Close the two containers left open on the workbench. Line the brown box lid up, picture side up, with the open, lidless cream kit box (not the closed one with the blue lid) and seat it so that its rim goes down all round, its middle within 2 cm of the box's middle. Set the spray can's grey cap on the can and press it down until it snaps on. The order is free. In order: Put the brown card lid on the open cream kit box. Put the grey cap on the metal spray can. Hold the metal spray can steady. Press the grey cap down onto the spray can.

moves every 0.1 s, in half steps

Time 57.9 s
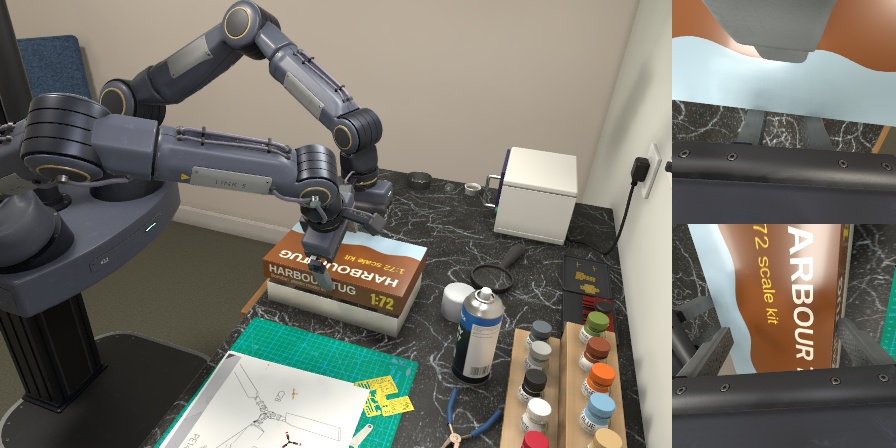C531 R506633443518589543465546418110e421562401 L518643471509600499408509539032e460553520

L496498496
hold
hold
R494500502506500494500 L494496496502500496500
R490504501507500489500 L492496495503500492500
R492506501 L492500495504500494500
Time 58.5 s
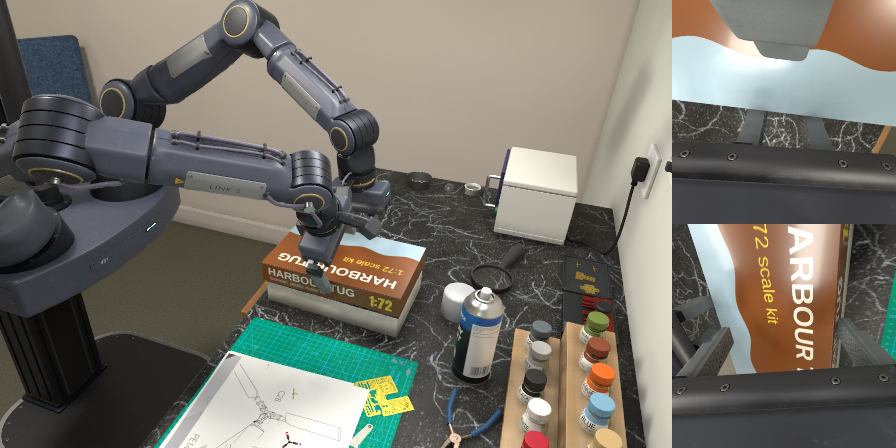C531 R505634442521587545467549419110e419561399 L517643470512599501408511539032e459551520

R496506504 L496504498
R505504508 L502504500
R507502508 L506502502
R506502506 L504506500
R502506506500500502500 L500510498498500502500
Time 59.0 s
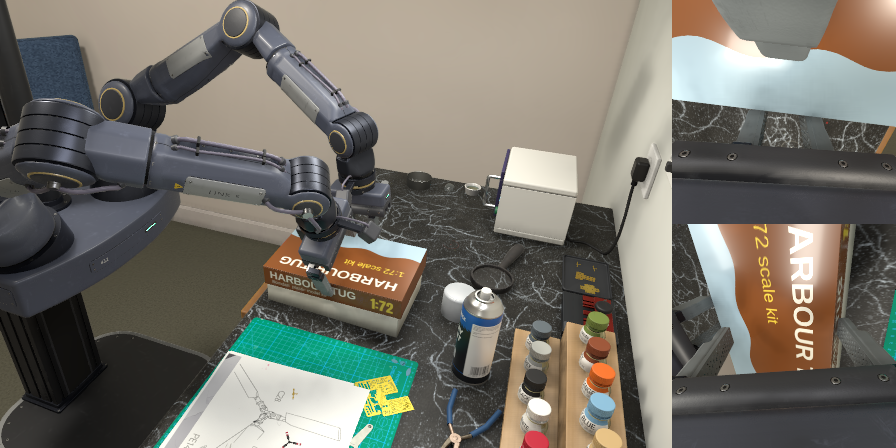C531 R506636443522587545467550420110e420563399 L518645471513599501409511539032e460552519

R500514506498500504500 L498520498496500504500
R500522506496500506500 L498530498494500506500
R498526506 L496534496494500506500
R498528504 L496532496
R496526502500500500500 L496524496
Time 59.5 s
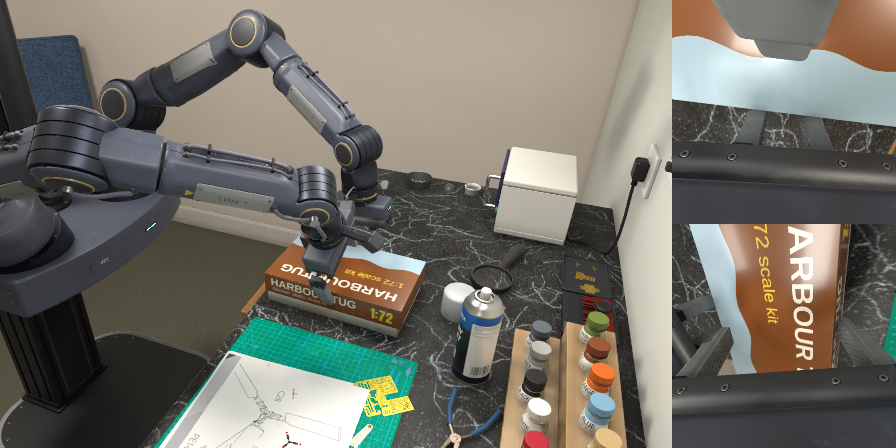C531 R507642443519588543466547419110e423566401 L518652471509600498408508538032e462557520

R496522502 L496522496
R498514504 L496514496
R498510504 L498510498
hold
hold
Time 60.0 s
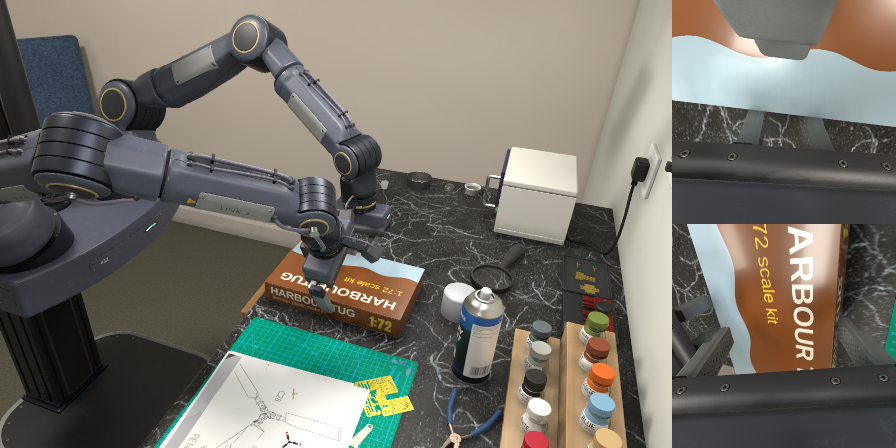C531 R506646443518589542466546418110e423567401 L518656471509600498408508538032e463559519

hold
R496498496 L500498502
R493496490 L500496506
R491484487 L501482508
R491466487 L498460506
R493438483 L500430504
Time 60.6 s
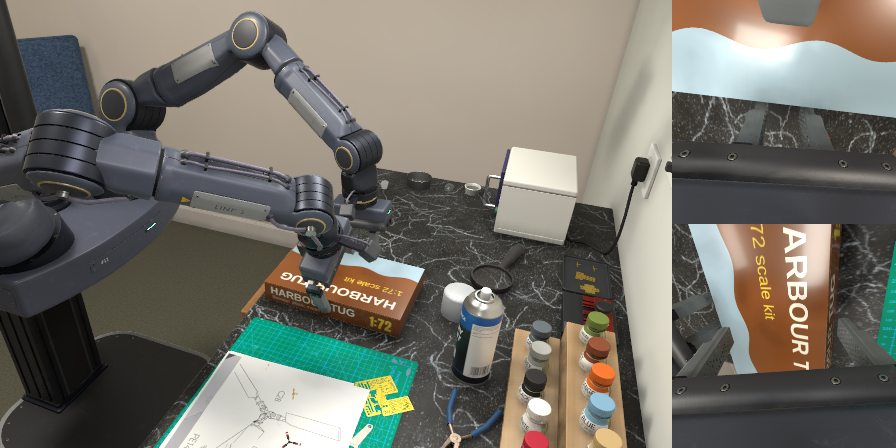C531 R505644441518588543466547419110e421565399 L519654472508600498408508538032e462556521

R494422476500500496470 L500416502498498498540
R502428474495500490500 L508428495490492499540
R512452471491500485500 L515452487482486501540
R528476470486500475500 L528478478476482502536
R538492469484500469500 L534494471472478500500
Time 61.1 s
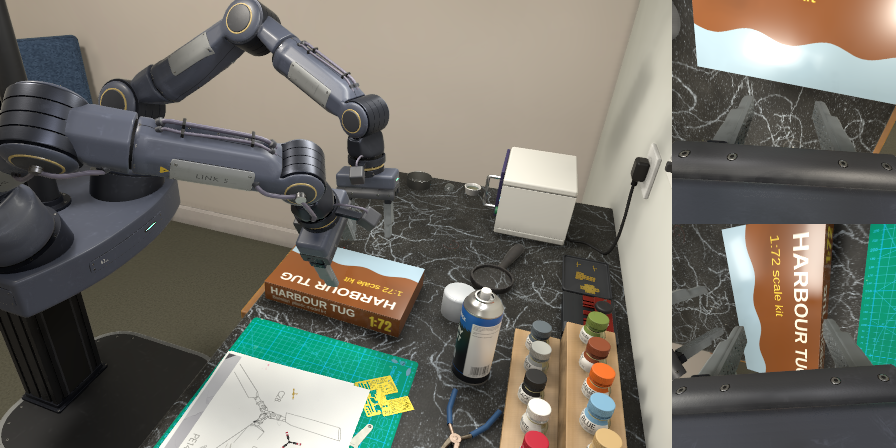C531 R508629434528588538471546416080e416557398 L522638470509599488405512529069e460552525

R542496467481500467500 L536500467468476500500
R540498467481500467500 L536498469466476499500
R542496467481500465500 L538498467466476499500
R540496467481500465500e495502492 L538496469468476500500
R540494467481500465500 L538496469468476500500
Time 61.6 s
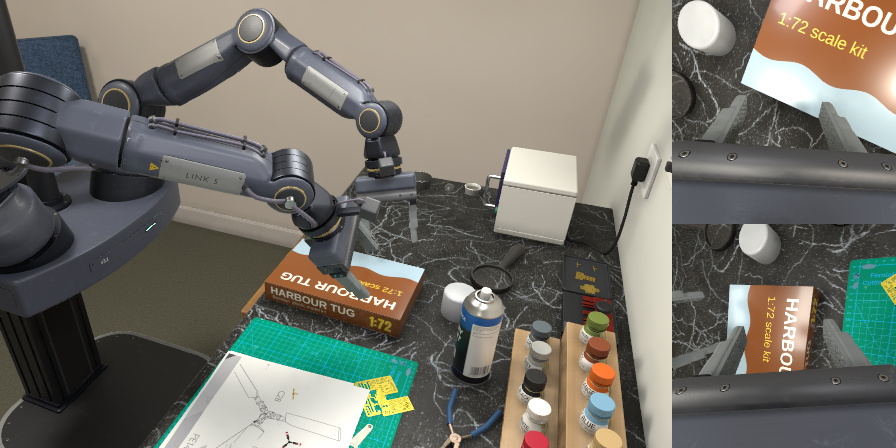C531 R518628426551582525482539409080e414555397 L531638462514593465402517506076e465558529

R541494465481500465500 L538496469466476501500
R540494469481500465500 L538496469468476498500
R540494467481502465500 L538496469468476498500
R540492467483502465500 L540494469466476501500
R540492467481500465500 L540496471466476501500
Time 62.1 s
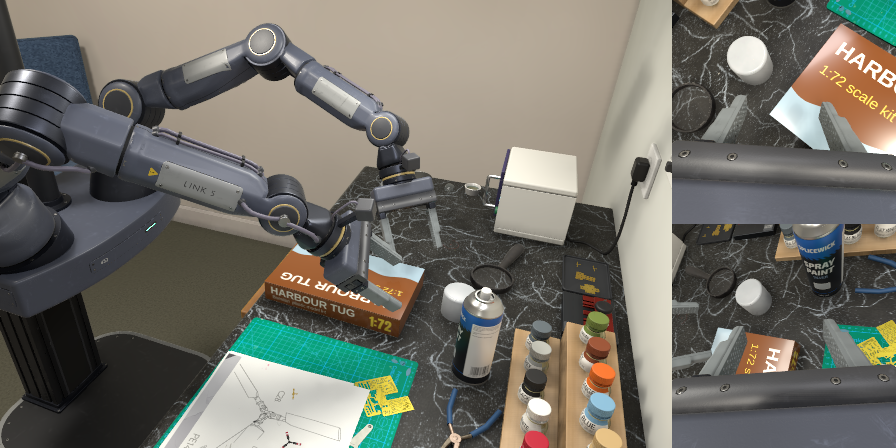C531 R530627416576564511493526404080e415555399 L543637453524578442403513478076e468567532

R538494469481500465500 L540500471468476500500
R540494467481500465500 L542504469468474498500
R540496467483500465500 L544510467468476498500
R541500465481500465500 L546514468470478500500
R543506465481500465500 L536514475476482500500
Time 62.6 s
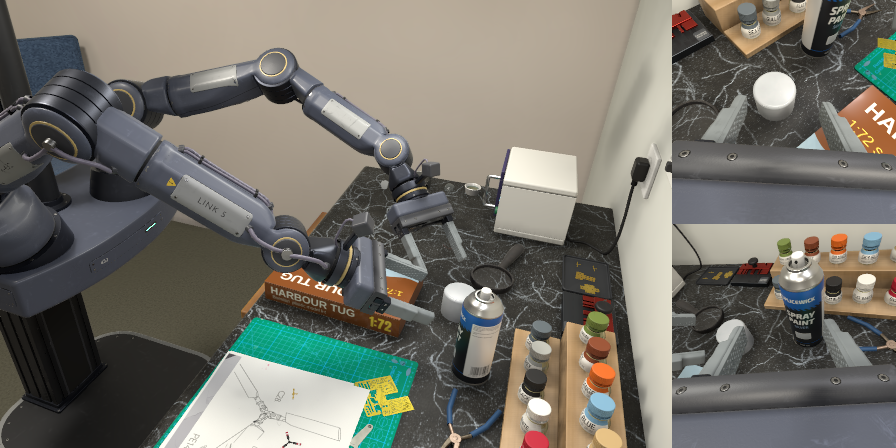C531 R541626408592539503499511401080e422558408 L554639445538559429411503455076e472580531

R543508465483502467500 L523508482484488499500
R532508471488502475500 L509502491492494499500
R521504480491502483500
R507502489
hold
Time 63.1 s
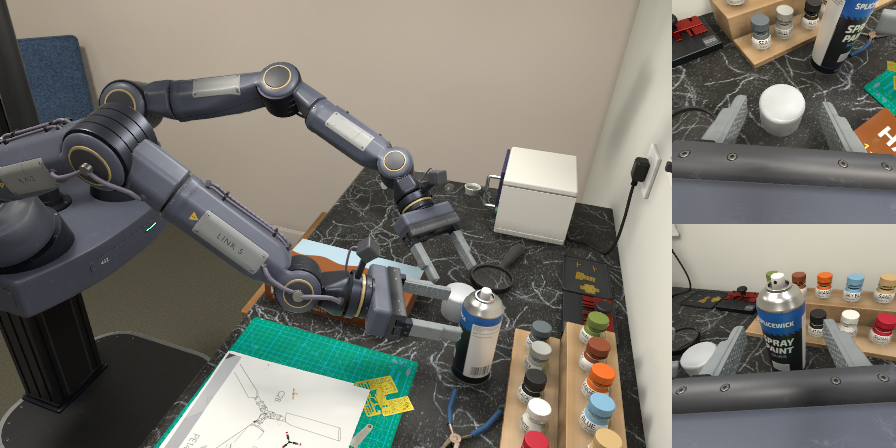C531 R549628401598521500499500400080e429569412 L558641442542554427413500450076e473584530

R498498500
L498498500
hold
hold
hold
R498498502 L498500502
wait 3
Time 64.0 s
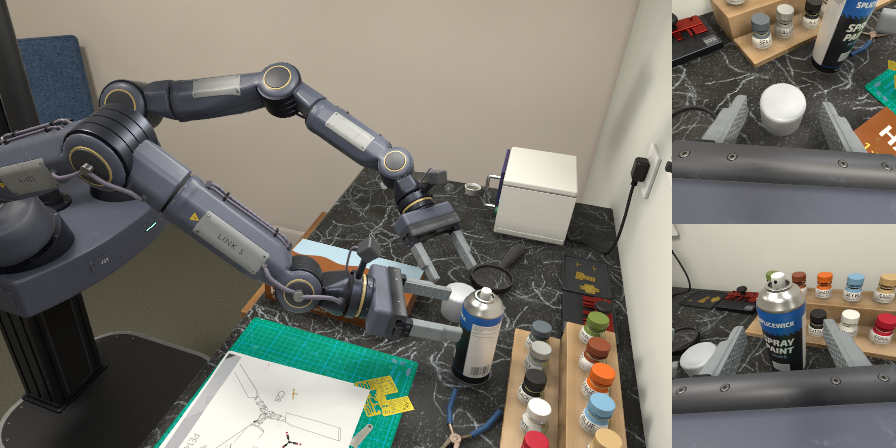C531 R549628401598521499499501400080e429569412 L558641443542554427413500450076e473585530

R508502501500500498497 L500504496500500500497
R520508500500500498496 L503514490500500500496
R536518501 L509530481
R546522500 L512538475
R546520502 L510538475
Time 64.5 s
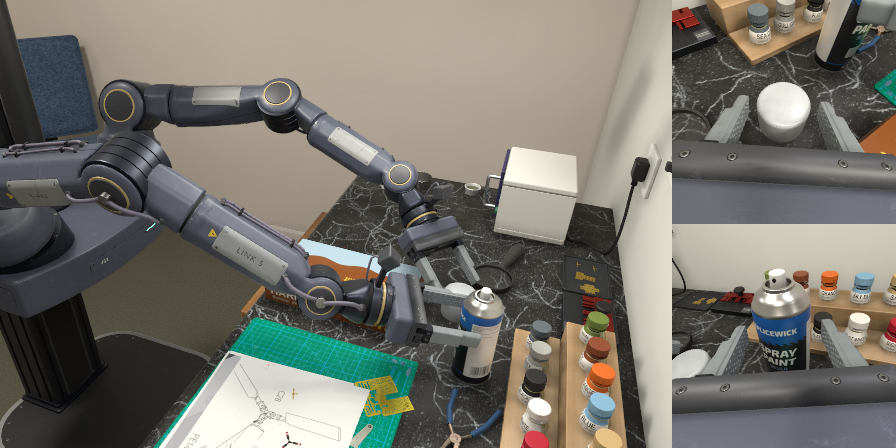C531 R557633402598521499499501400076e432579412 L560648438542554427413500450072e473592525

R538514501500500500497 L509530481
R528508502 L505520486
R518504499 L503514490
R506500500 L500504496500500500497
hold
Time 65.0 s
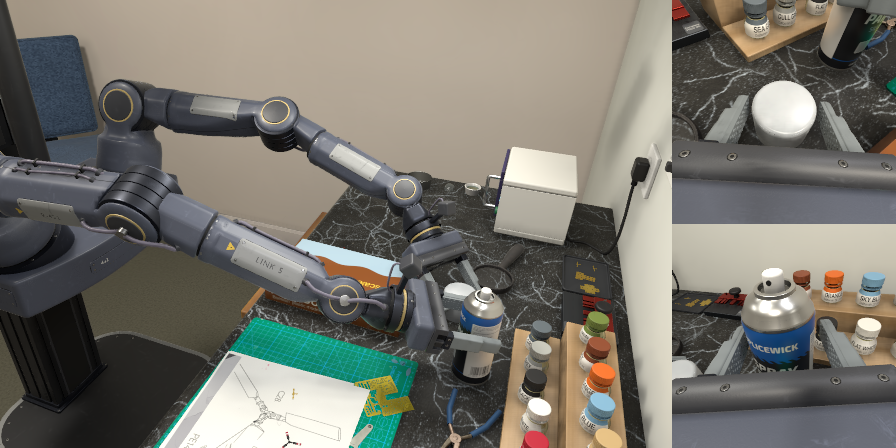C531 R564635401598521500499501400073e434591413 L562652435542554427413500450072e472599518

R496498502 L498496502
R496498504500500500497 L496498500500500500496
L496498500500500500497
hold
L498498502500500498497
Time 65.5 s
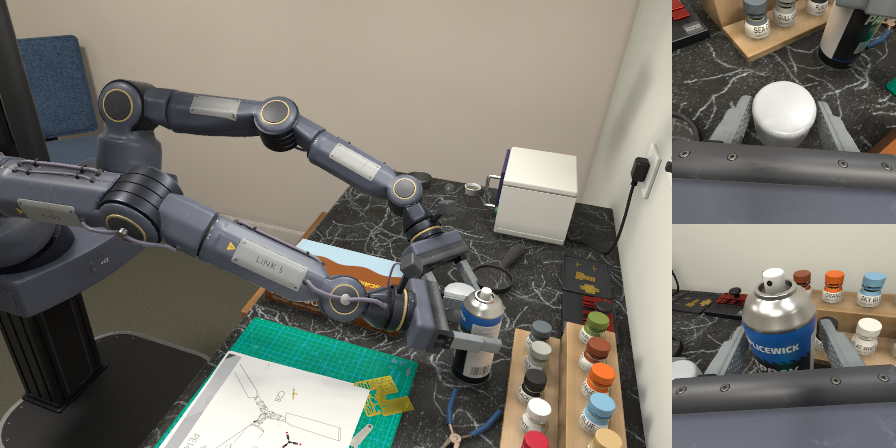C531 R564635402598521499499501400071e435592414 L562652436542554427413500450063e472599518

R494498500500500500496
R494498500500500500497 L496498500500500500497
hold
R494498502500500500497 L496498500500500500497
hold
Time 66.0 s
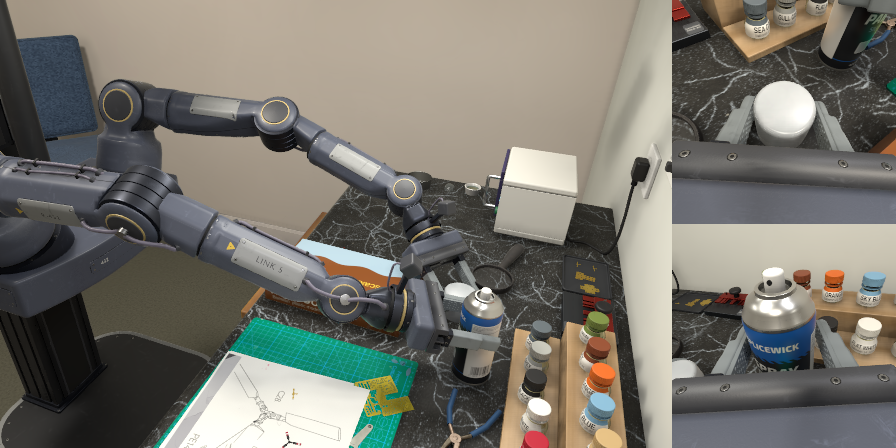C531 R564635401598521500499501400064e434592414 L562652436542554427413500450058e472599518

R496496502500500500497
L496498502500500500497
R496498500500500498497
hold
L496498500500500500497
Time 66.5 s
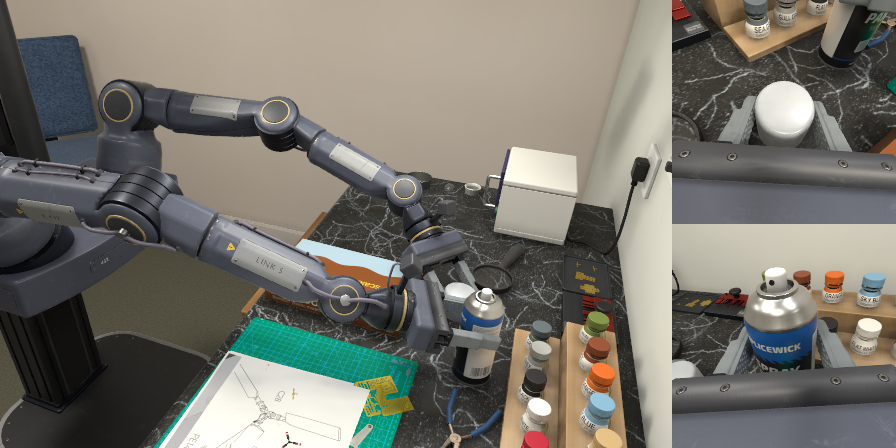C531 R564635401598520500499501400061e435592414 L562652436542554427413500450055e472599518

R494498502
hold
hold
hold
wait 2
R492498503
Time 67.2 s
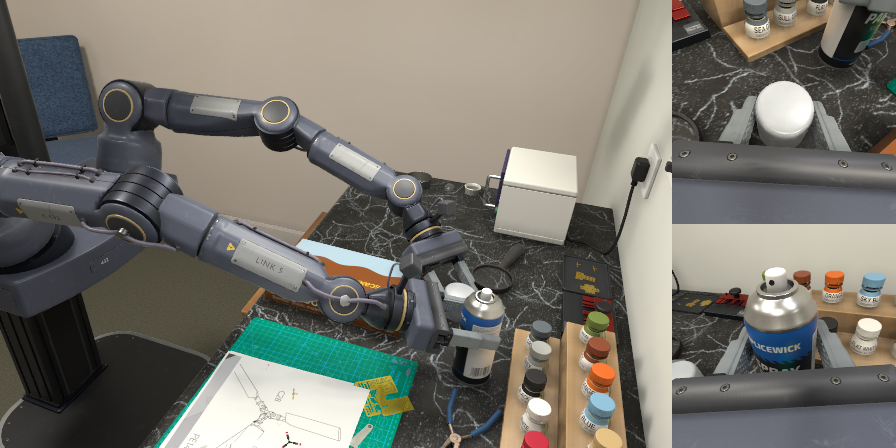C531 R564635401598520500499500400061e435592414 L562652436542554427413500450054e472599518

hold
hold
hold
R485492511500500500496 L498486500
R475488520500500500509 L498472502
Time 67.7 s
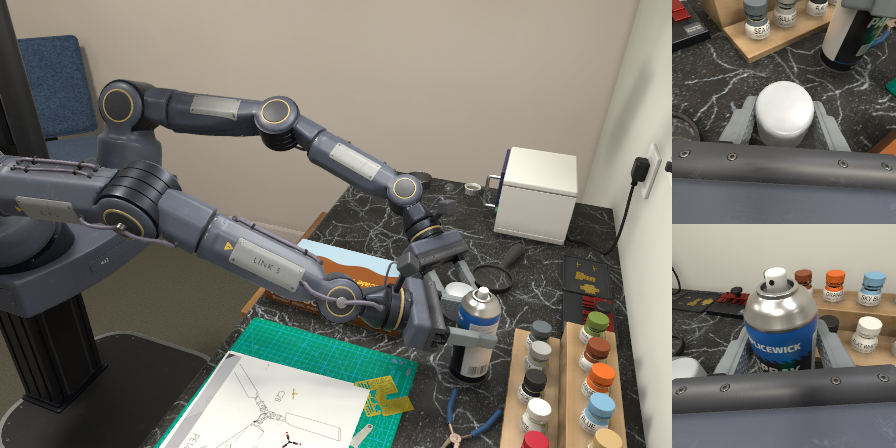C531 R562635403598521499499500400061e434590413 L562651435542554427413500450054e472599518

R466488527 L498448502500498500500
R462492527 L496432502500496500500
R469498520 L498414500500492500500
R481502511500500500529 L498410498500490500500
R492502505 L498408494500486500500
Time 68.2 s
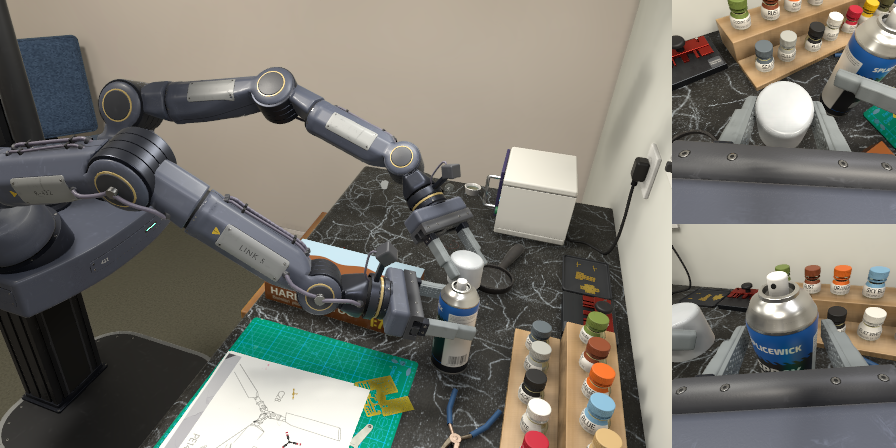C531 R556634407598520499499500400075e433578415 L562634436545554429416500446054e472585520

L495408490500484500500
R492498501 L495408486500482500500
R486496501 L492412479500482500500
R474490500 L487422465500484498500
R460484501 L482440453500486498500
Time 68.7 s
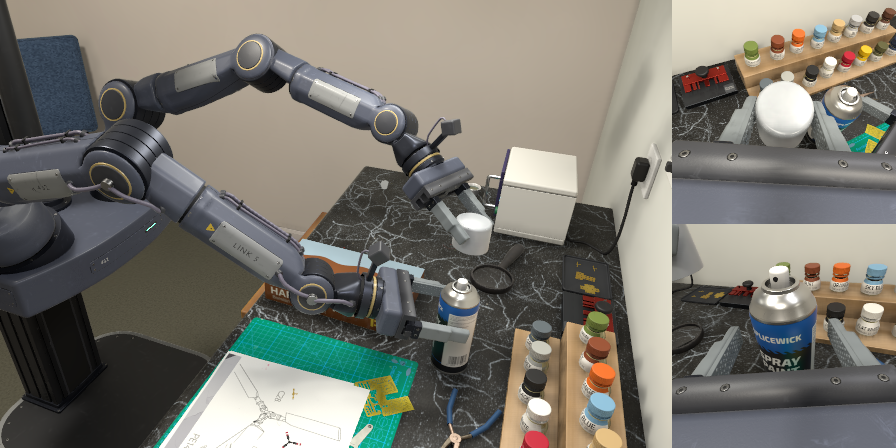C531 R553634408598521500499501400090e432575415 L561612431556554437425500434054e466567513

R435470495e476432496 L480458443500488500500
R415462484e463418489 L477470436500490500500
R411456461 L477486432502492500500
R421460438 L477496434500494500500
R428462421 L477502436500494500500
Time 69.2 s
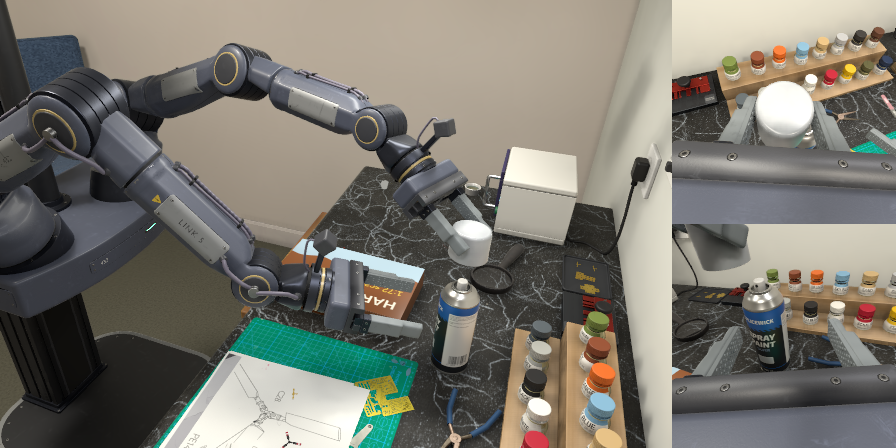C531 R534625400598521499499501400090e422557410 L556606414561554442431500428054e459567497

R436466423 L482504447
R451472442 L487510465500498498500
R469482462 L493514486
R485492483 L496510498
hold
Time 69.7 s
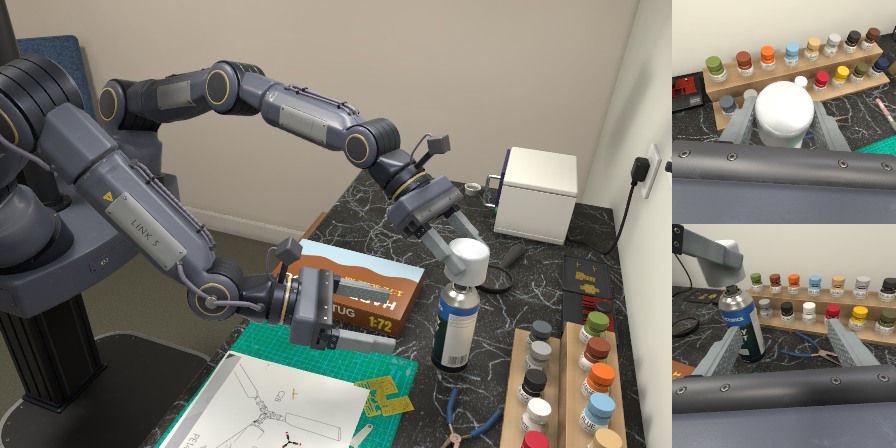C531 R523620387598521500499501400090e413550400 L554609406562554443432500427055e457572490

hold
R500496502 L496498504500498500496
L496498504500498500509
hold
L498498502500500500509
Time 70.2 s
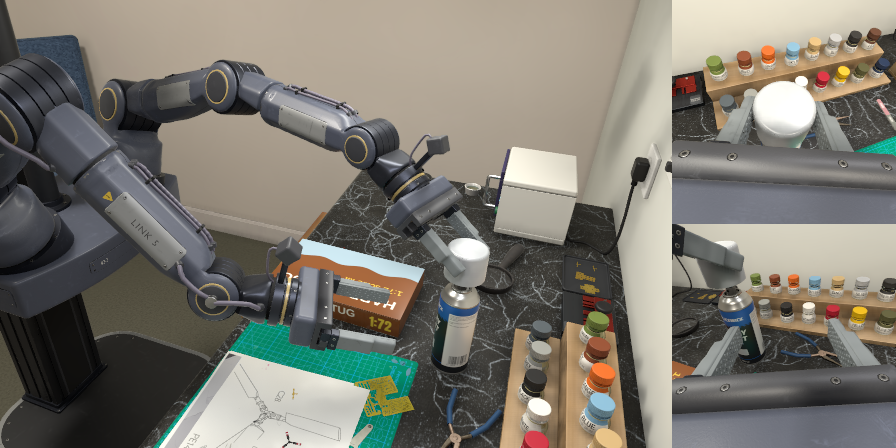C531 R523619386598521500499501400090e413550400 L554609406563554443433500426058e456572489

hold
R500498502
R502498502 L496498504500500500509
hold
hold
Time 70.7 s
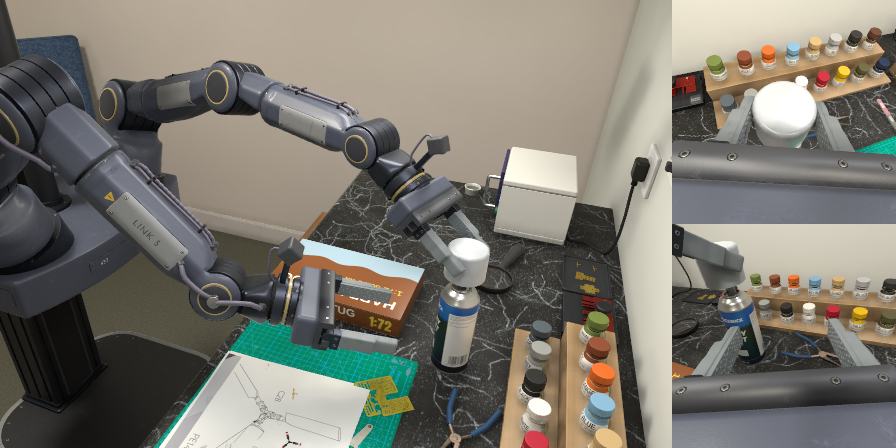C531 R524619387598521500499501400090e413551400 L554609406563554444433500426059e456572489

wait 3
L496510500
L496522500
L498536502
L498536504
L496530502
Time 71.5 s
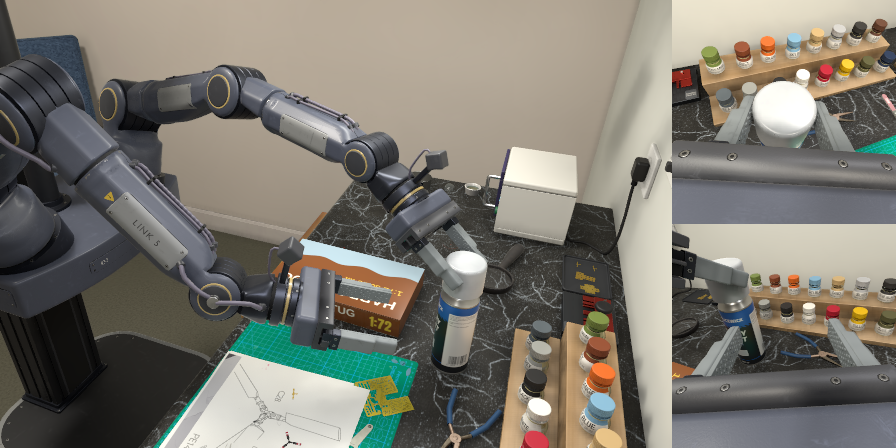C531 R524619386598521500499501400090e413551400 L554615406562554444433500426059e457574489

L496518502498500500513
L496510502
hold
hold
hold
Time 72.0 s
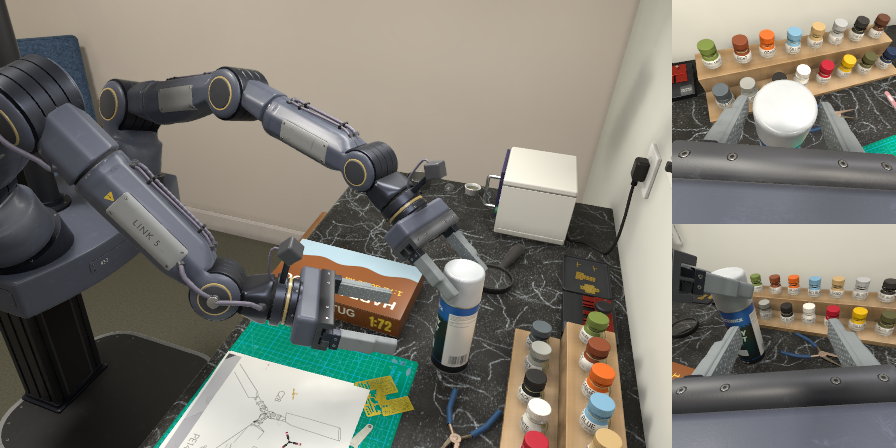C531 R524619386598521500499501400090e413551400 L553618406562554443433500426072e457575489

hold
L498492502
L498476502
L496458502
L492444499
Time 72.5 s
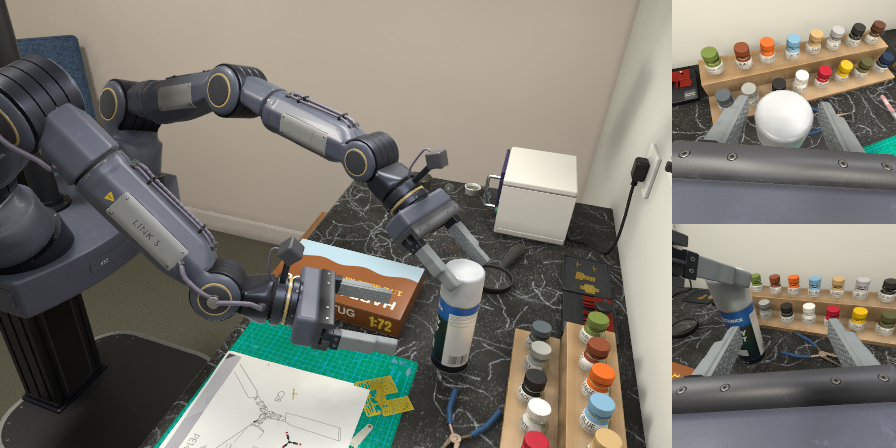C531 R524619387598521500499501400090e413551400 L553613405562554443433500426072e457573489

L485444493
L468464478
L453490467
L462512473
L479526486
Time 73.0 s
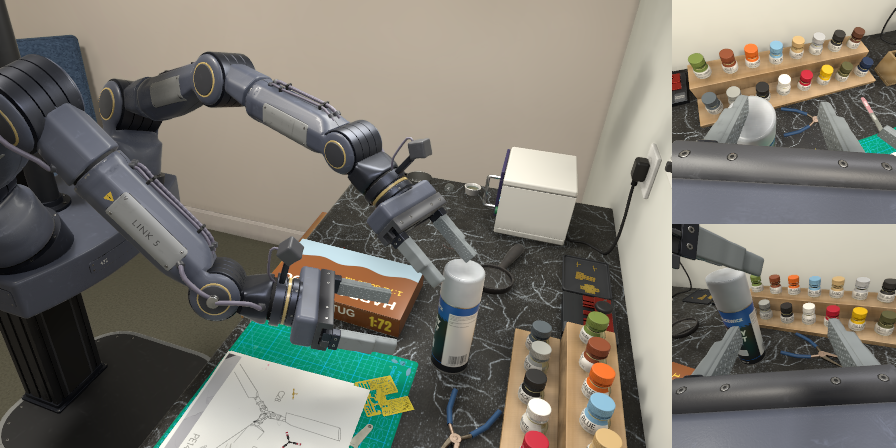C531 R524619386598521500499501400090e413551400 L546608400562554443433500426072e452567487

L494536496
L498540498
L498550500
L496562500
L496564502
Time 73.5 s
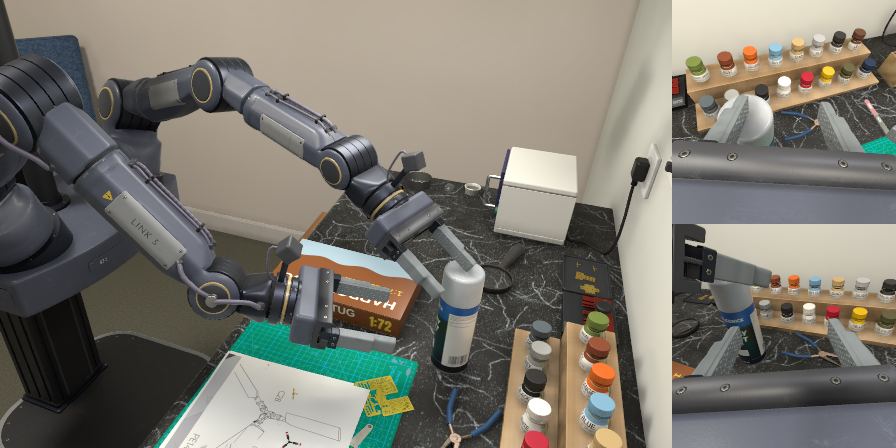C531 R523619387598521500499501400090e413551400 L546611398565549442433502426072e452569485

L494558504
L492544507
L490528507
L488510507
L490494507
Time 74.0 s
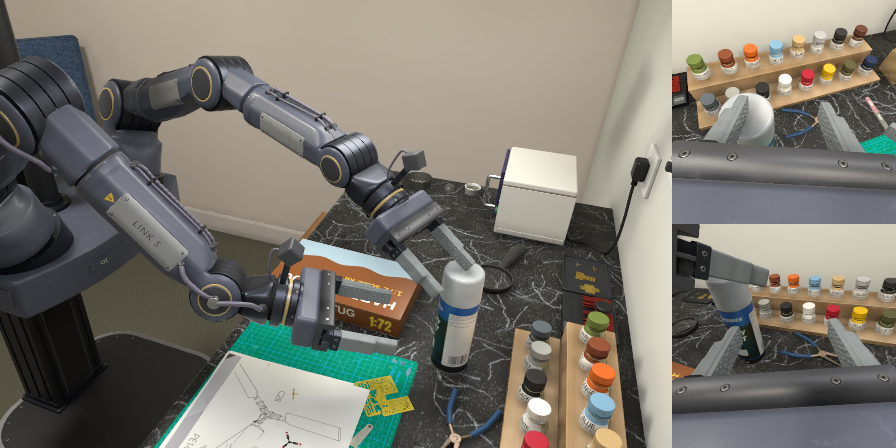C531 R524620386598521500499501400090e413551400 L546611399564552443433502426072e452568485

L497480508
L507470514
L526472530
L541492541
L535522535
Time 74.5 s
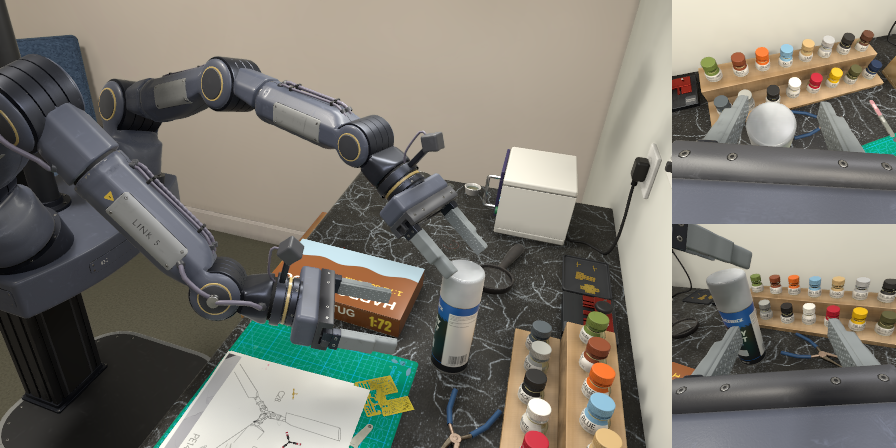C531 R524619387598521500499501400090e413551400 L552607404562554443433500426072e455570488

L517546519500500500497
L502552506500500500496
L498548502
L496528502
hold
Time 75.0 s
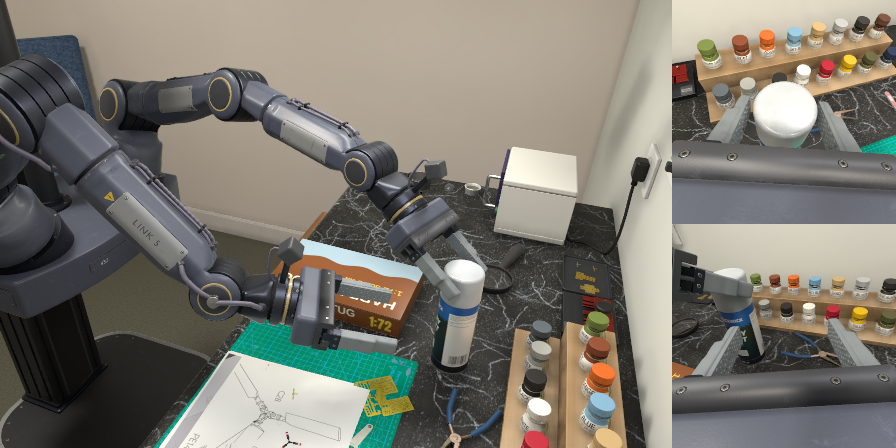C531 R524619386598521500499501400090e413551400 L553618405562554443433500426068e457575489

L496498502500500500497
hold
L498498502500500500497
hold
L496498504500500500497
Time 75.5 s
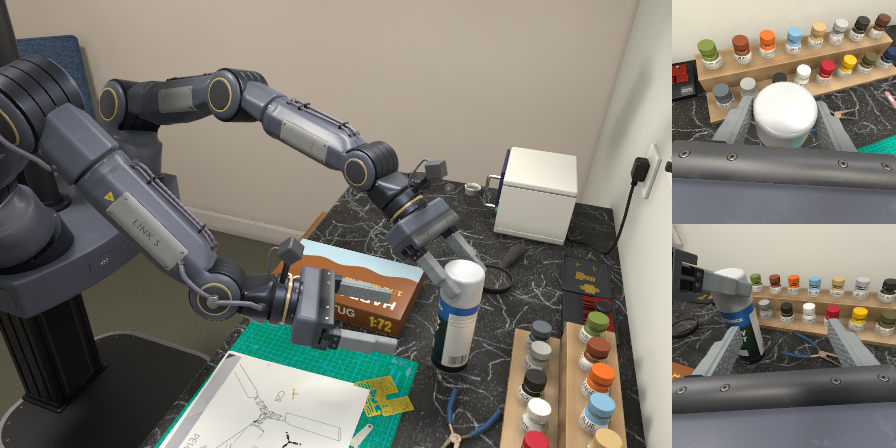C531 R524619386598521500499501400090e413551400 L554618405562554443433500426060e457575489

hold
L496498502500500500497
L498498502
hold
L498498502500500498496
L498492502500500498509
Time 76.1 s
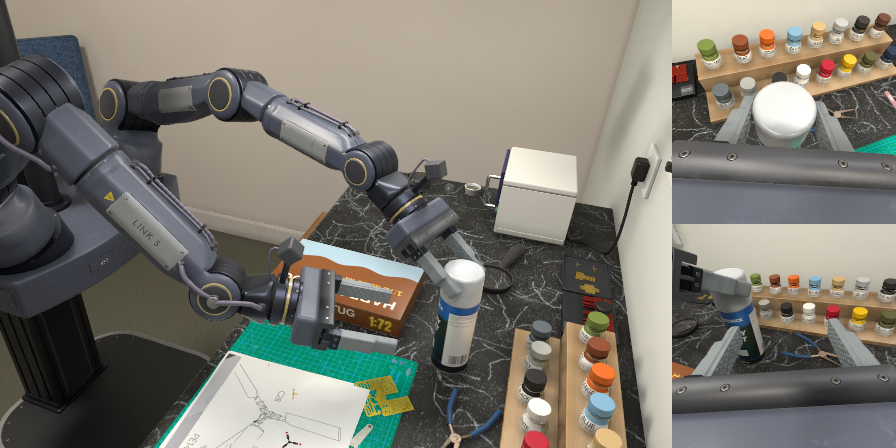C531 R524619386598521500499501400090e413551400 L553618405562554444433500426059e457575489

L498488502
L498486502
hold
hold
hold
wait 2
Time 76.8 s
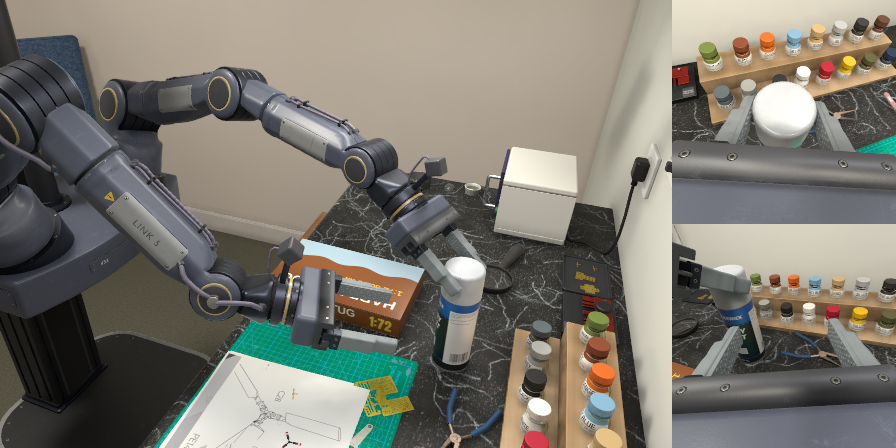C531 R524619386598521500499501400090e413551400 L554617405563554444433500426060e457574489

L496502504
L496508504500500500530
hold
L498500502
hold
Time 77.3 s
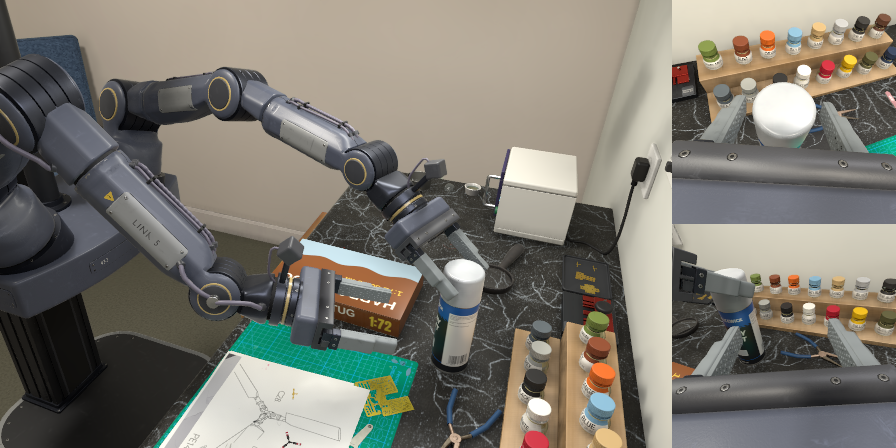C531 R524619387598521500499501400090e413551400 L554618405563554444433500426084e457575489

hold
hold
L496498504
L489486509
L481468517
L464442531
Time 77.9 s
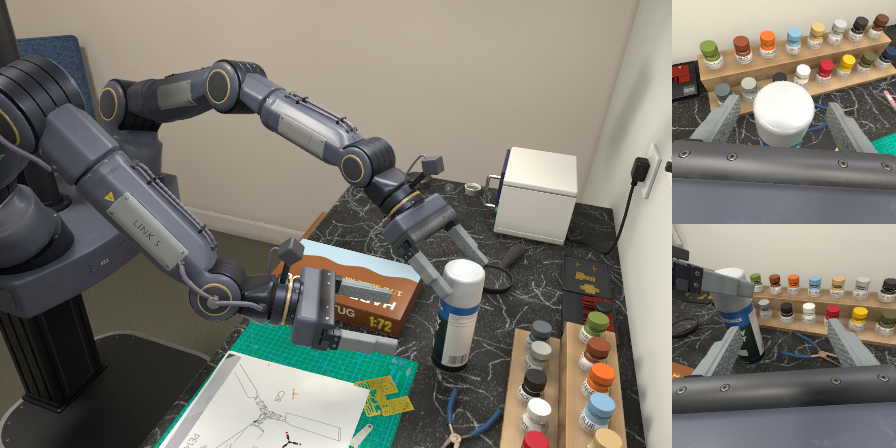C531 R524619386598521500499501400090e413551400 L552616407563554444433500426090e456570491

L449428544
L430434553
L416454561
L411474563
L411482563
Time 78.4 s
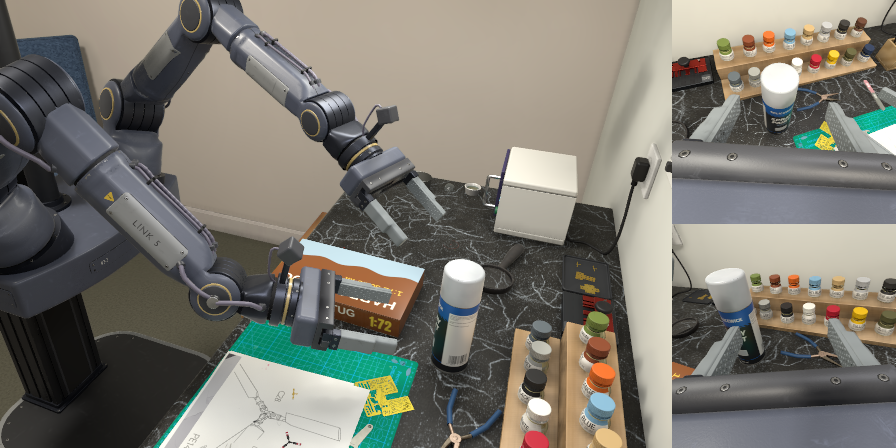C531 R524619386598521500499501400090e413551400 L537603419563554443433500426090e444540503

L431490545
L454494530
L477498514
hold
L498498502
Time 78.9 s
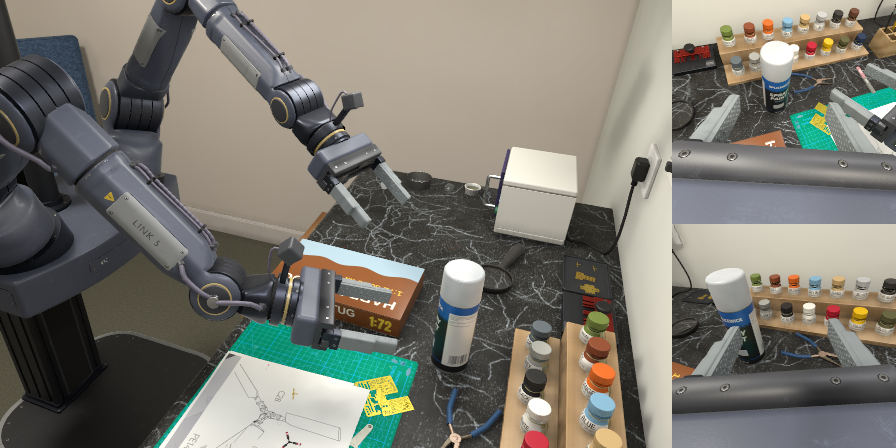C531 R524619387598521500499501400090e413551400 L524601427563554444433500426090e436532507

R498498502
hold
hold
hold
hold
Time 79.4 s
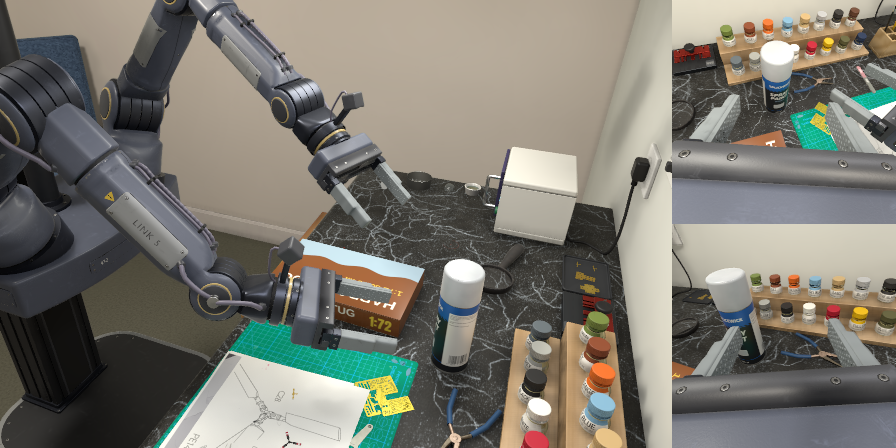C531 R524619387598521500499501400090e413551400 L524601427562554444433500426090e436532507

hold
hold
hold
hold
hold
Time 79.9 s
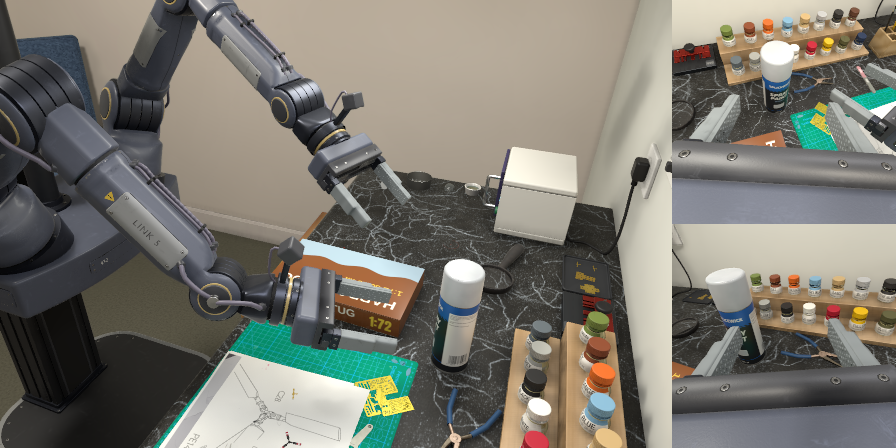C531 R524619387598521500499501400090e413551400 L524601427562554444433500426090e436532507

done
